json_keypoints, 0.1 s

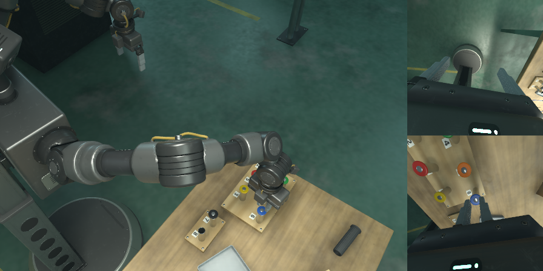R 421 -675 119, 1 0 -100, 0 -100 0, 20. L 454 -32 288, 0 0 -100, 0 -100 0, 110. Camera -73 -904 1127, 44 43 -79, 70 -71 0
{"right": {"points": [420.0, -675.5, 239.4, 421.1, -655.4, 119.4, 421.1, -695.2, 119.4]}, "left": {"points": [454.4, -32.3, 408.2, 454.4, -97.2, 288.2, 454.3, 32.8, 288.2]}}

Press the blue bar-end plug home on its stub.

{"right": {"points": [415.3, -677.4, 229.3, 415.5, -657.3, 109.4, 415.6, -697.1, 109.3]}, "left": {"points": [456.4, -32.5, 407.2, 456.4, -97.5, 287.1, 456.2, 32.5, 287.3]}}
